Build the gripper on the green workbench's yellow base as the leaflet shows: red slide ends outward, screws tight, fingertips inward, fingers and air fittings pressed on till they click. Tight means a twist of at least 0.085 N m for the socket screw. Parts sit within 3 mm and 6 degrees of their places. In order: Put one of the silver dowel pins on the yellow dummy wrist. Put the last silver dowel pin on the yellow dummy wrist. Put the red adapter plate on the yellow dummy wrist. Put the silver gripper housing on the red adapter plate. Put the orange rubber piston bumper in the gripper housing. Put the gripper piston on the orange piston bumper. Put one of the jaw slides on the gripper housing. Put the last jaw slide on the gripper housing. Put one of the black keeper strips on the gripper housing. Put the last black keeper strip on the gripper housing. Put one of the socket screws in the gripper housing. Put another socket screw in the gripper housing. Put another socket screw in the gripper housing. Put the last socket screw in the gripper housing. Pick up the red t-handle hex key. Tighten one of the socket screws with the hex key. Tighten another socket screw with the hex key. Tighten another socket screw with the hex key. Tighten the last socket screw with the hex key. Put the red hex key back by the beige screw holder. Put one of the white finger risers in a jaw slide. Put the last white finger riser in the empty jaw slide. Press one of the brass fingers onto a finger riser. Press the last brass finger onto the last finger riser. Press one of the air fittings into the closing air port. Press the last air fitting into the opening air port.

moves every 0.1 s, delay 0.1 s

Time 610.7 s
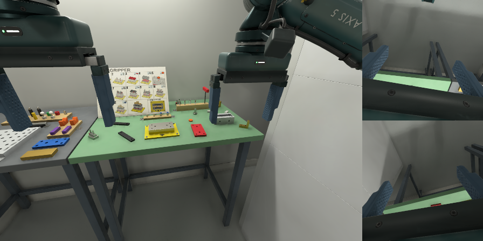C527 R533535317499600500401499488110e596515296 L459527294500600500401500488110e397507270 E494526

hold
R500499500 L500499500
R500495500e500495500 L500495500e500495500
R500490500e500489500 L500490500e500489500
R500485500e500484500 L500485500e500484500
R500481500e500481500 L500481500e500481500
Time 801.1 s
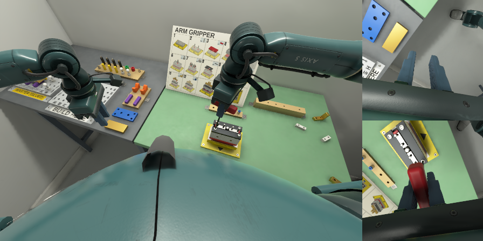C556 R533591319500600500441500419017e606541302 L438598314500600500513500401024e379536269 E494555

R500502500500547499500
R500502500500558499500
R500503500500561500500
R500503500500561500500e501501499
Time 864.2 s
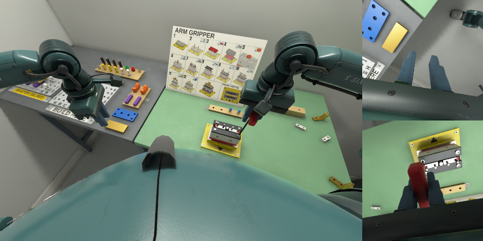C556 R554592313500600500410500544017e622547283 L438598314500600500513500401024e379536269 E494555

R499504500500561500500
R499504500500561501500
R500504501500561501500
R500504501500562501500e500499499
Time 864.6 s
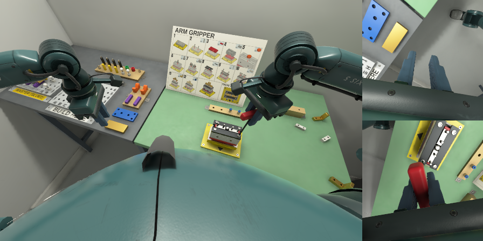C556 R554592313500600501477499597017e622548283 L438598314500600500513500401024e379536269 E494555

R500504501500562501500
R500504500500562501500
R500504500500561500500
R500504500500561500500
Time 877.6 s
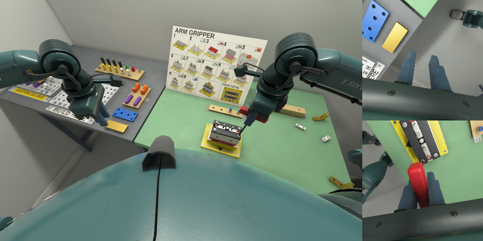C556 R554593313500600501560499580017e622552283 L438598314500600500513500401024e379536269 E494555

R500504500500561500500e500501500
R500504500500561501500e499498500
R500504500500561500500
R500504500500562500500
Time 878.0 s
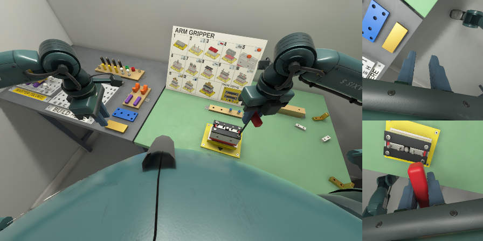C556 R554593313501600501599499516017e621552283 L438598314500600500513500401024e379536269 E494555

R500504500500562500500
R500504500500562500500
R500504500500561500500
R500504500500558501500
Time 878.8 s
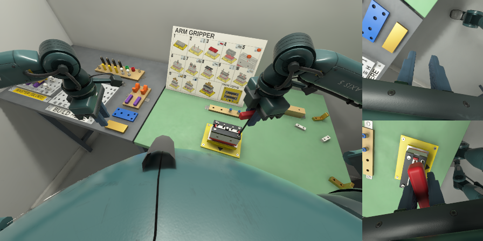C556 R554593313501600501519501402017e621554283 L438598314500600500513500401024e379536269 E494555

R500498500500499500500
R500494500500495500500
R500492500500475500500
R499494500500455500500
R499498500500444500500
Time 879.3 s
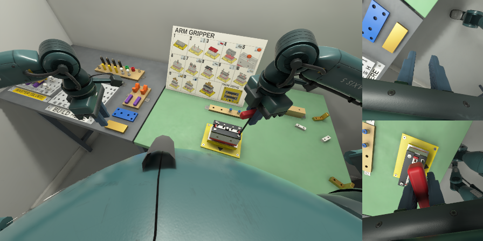C556 R554591313501600501525500403017e621553283 L438598314500600500513500401024e379536269 E494555

R500500501500440500500
R500500500500439500500
R500499500500440500500e502495499
R500499500500440500500
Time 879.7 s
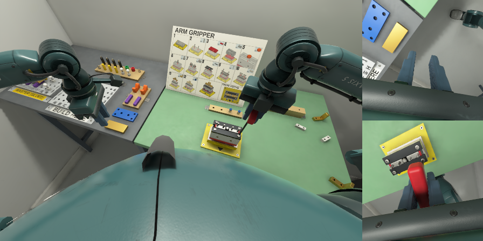C556 R554590313501600501588500452017e621553284 L438598314500600500513500401024e379536269 E494555

R500500500500439500500
R500501500500439500500
R500500500500439500500
R500499500500439500500
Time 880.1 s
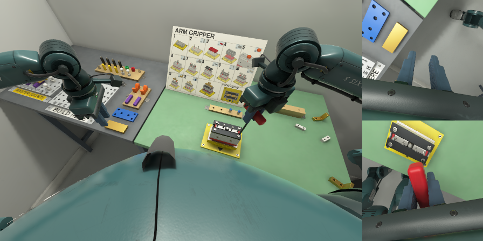C556 R554591313500600501593499537017e621552283 L438598314500600500513500401024e379536269 E494555

R499499499500439500500
R499500499499440500500
R500500499499439500500
R500500500500439500500
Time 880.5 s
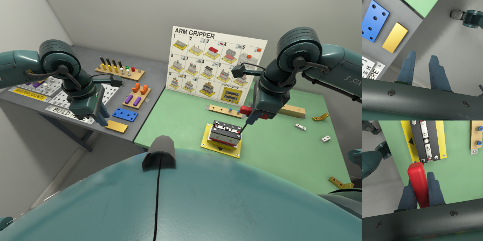C556 R554590312500600501520499598017e621551284 L438598314500600500513500401024e379536269 E494555

R500499500500439500500
R500499500500439500500e502497500
R501500500500439500500
R501500500500439500500
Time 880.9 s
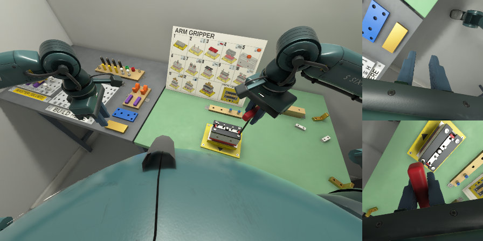C556 R554590312500600500437500578017e621551284 L438598314500600500513500401024e379536269 E494555

R500500500499439500500
R500500500499440500500
R500500500500440500500
R500499500500439500500
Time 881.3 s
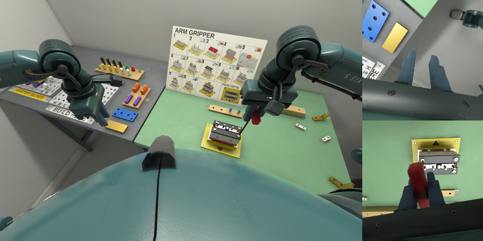C556 R554590312500600499400500501017e621550284 L438598314500600500513500401024e379536269 E494555

R501499500500442500500
R500500500500464500500
R500500500500486500500
hold
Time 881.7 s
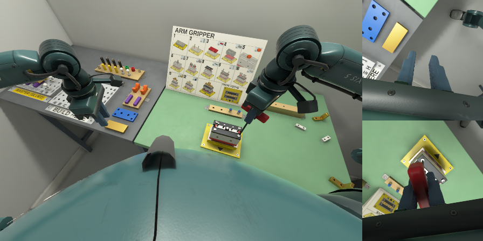C556 R554590312501600500426501433017e621550284 L438598314500600500513500401024e379536269 E494555

hold
R500504500
R501508501
R501509501
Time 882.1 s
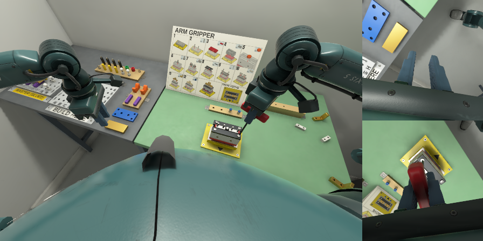C556 R554590312501600500428501431017e621550284 L438598314500600500513500401024e379536269 E494555

R500508500500504501500
R500506500500523500500e503497498
R500504500500544500500e501498499
R500504500500556500500
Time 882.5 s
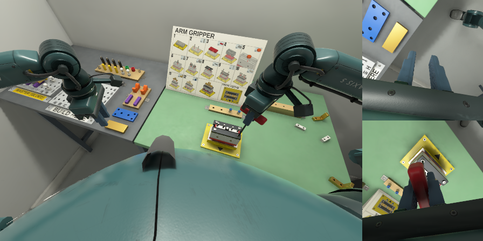C556 R554593313500600500419500441017e622551283 L438598314500600500513500401024e379536269 E494555

R500504500500559500500
R499504500500559500500
R499504500500559500500
R500504500500558500500
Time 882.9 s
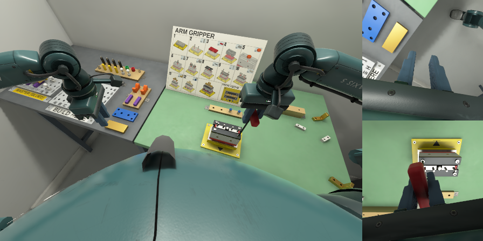C556 R554593313500600500402500519017e622551283 L438598314500600500513500401024e379536269 E494555

R500504500500558501500
R500504500500559501500
R499504500500559500500
R499504500500559500500
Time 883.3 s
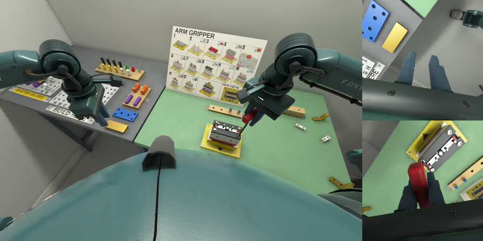C556 R554593313499600500448499586017e622552283 L438598314500600500513500401024e379536269 E494555

R500504500500559500500e501500499
R500504500500559501500
R500504500500558501500
R500504500500558500500
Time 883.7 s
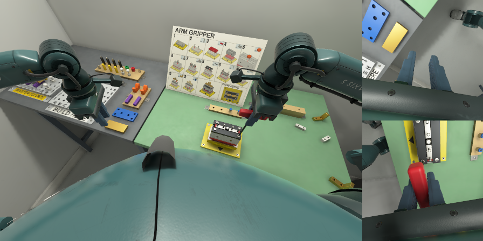C556 R554593313500600501530499595017e622552283 L438598314500600500513500401024e379536269 E494555

R499504500500559500500
R500504500500558500500
R500504500500559501500
R500504501500559501500
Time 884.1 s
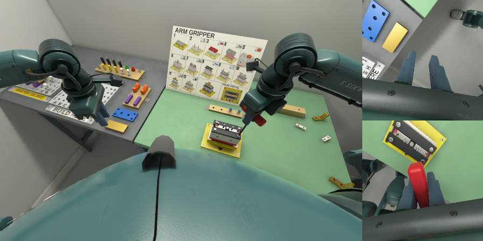C556 R554593313500600501591499542017e621553283 L438598314500600500513500401024e379536269 E494555

R500504501500558500500
R500504500500559500500e501501499
R500504500500559500500e501500499
R500504500500559500500
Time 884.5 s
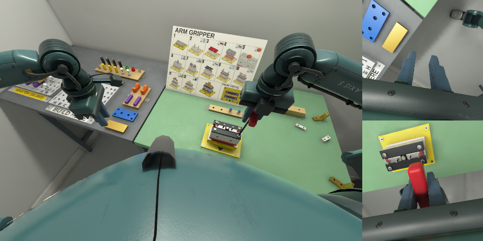C556 R554593313501600501592500460017e621554283 L438598314500600500513500401024e379536269 E494555

R500504500500555500500
R500504500500536500500
hold
hold
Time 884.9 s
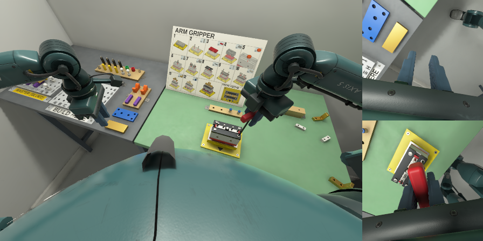C556 R554593313501600501544501410017e621555283 L438598314500600500513500401024e379536269 E494555

hold
R500503500500497500500
R500501500500492500500
R500492500
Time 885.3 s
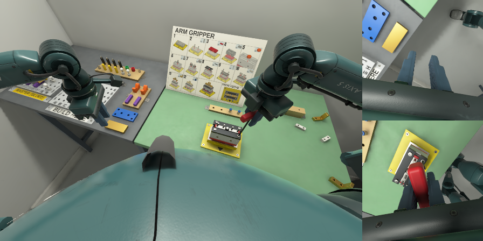C556 R554593313501600501545501411017e621555283 L438598314500600500513500401024e379536269 E494555

R501480501500497500500
R506462503500495500500e502477505
R513453507500491500500e508466500
R530461515500489500500e512470488
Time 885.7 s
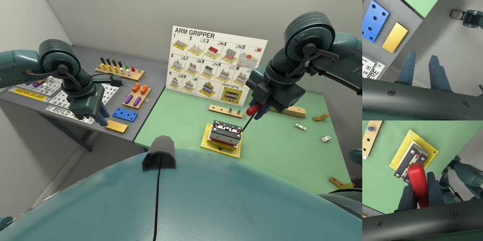C556 R556582313501600502552501415017e621551284 L438598314500600500513500401024e379536269 E494555

R545477523499489500500
R554490527499489500500
R556497527500488500500
R556500528501488500500
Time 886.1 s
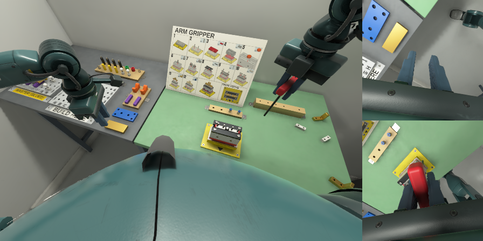C556 R574573323500600500566500425017e626542277 L438598314500600500513500401024e379536269 E494555

R556500528501489499500
R556502528501489499500
R556504528500488499500
R555509528500488499500
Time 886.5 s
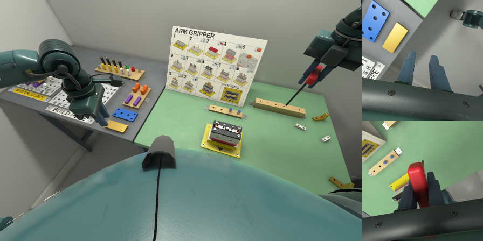C556 R598573335500600501577501437017e630540270 L438598314500600500513500401024e379536269 E494555

R554515528501488499500
R551524527501488499500
R548532525501488499500
R545539523501488499500
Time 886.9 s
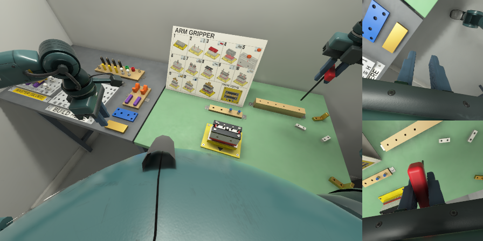C556 R620580346499600501587501451017e629542273 L438598314500600500513500401024e379536269 E494555

R542542521501488499500
R535539518500489499500
R529535516500491499500
R519528511
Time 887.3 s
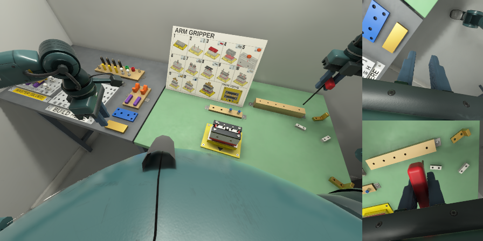C556 R636596354499600501594501466017e625546279 L438598314500600500513500401024e379536269 E494555

R509523506501498499500
R502513502
R500505500500499499500
R500501500
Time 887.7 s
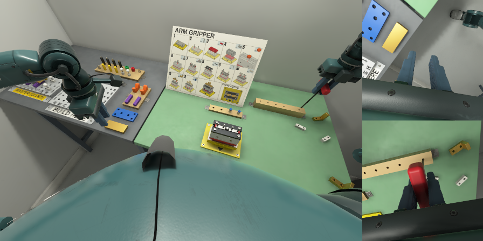C556 R640603356500600502595501469017e622549283 L438598314500600500513500401024e379536269 E494555

hold
hold
R500503500
R500506500
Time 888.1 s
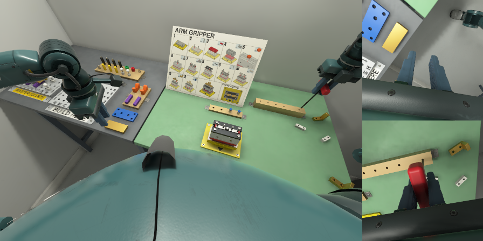C556 R640604356500600501595500469017e622549283 L438598314500600500513500401024e379536269 E494555

R500507500
R500506501
R500505501
R500505500
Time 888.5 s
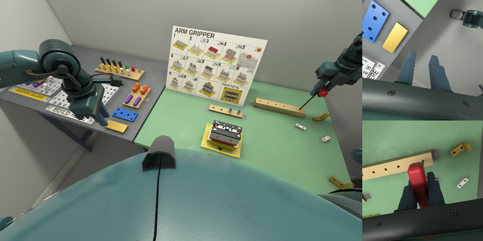C556 R640606357500600501595500469017e622550283 L438598314500600500513500401024e379536269 E494555

R500506500
R499506500
hold
hold
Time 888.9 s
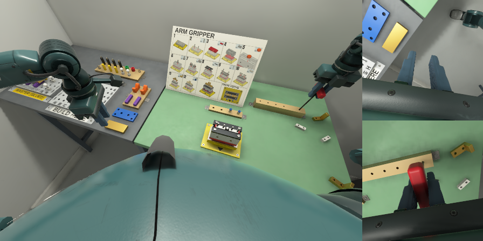C556 R640609357500600501595500469017e621551283 L438598314500600500513500401024e379536269 E494555

hold
R500508500
R500516500
R500519500
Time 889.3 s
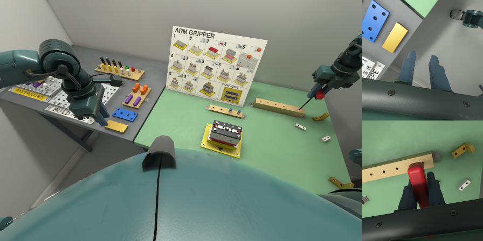C556 R640611357500600501595500469017e621551284 L438598314500600500513500401024e379536269 E494555

R500515500
R500508500
hold
hold
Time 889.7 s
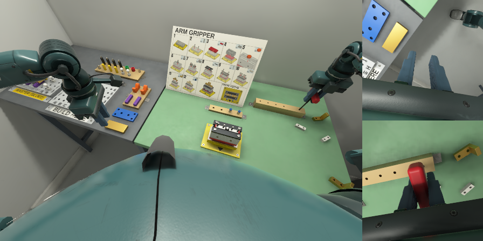C556 R640615357500600502595500469017e620553284 L438598314500600500513500401024e379536269 E494555

hold
hold
R500501500500500500514
R500501500500500500511
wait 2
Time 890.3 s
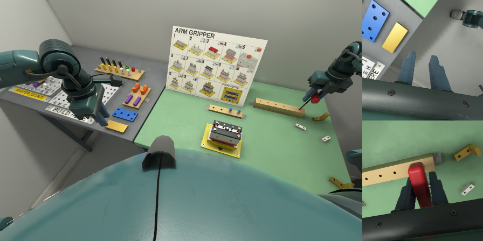C556 R640616357500600501595500469027e620553284 L438598314500600500513500401024e379536269 E494555

hold
hold
hold
hold
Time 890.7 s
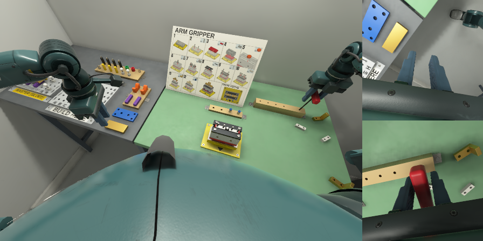C556 R640616357500600502595500469028e620553284 L438598314500600500513500401024e379536269 E494555

hold
R500491500
R500480500
R500466498
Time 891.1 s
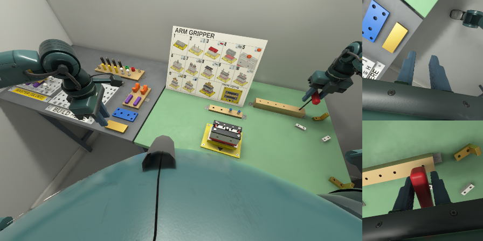C556 R640615357500600501595500469028e620553284 L438598314500600500513500401024e379536269 E494555

R501457493500499500500
R503459481502493500500
R506469468504484499503
R507489463508474499500
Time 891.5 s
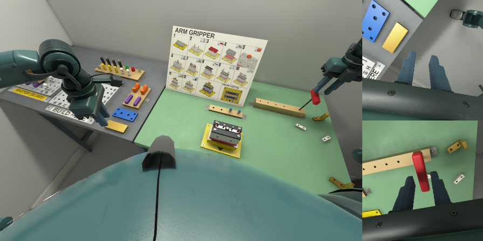C556 R640599353501600503596500473028e625547278 L438598314500600500513500401024e379536269 E494555

R505510467510466500500
R502528476511462502500
R500538484511461503500
R499543489511461504500
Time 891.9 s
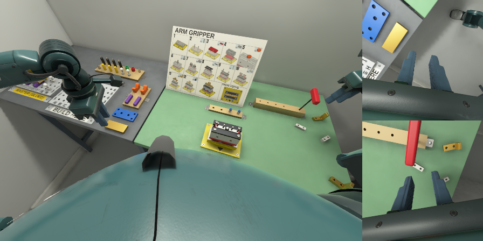C556 R642600340497599516598500518031e634538258 L438598314500600500513500401024e379536269 E494555

R499544491511461506503
R499543491510463507500
R498542491508467507500
R499538492505478504500
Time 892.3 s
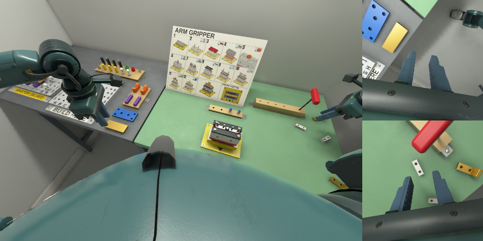C556 R642616337481595524578500562034e634539256 L438598314500600500513500401024e379536269 E494555

R500531494
R500517496
R499506498
R500500500
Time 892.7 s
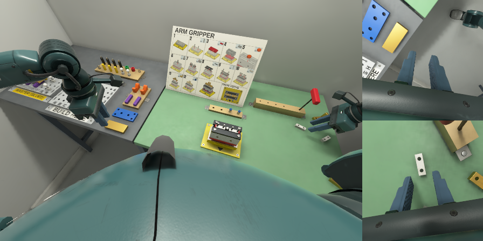C556 R642631334470593523560499580034e633545260 L438598314500600500513500401024e379536269 E494555

hold
R499501501
R492505507500501500500
R485509512
R486512510500501500500
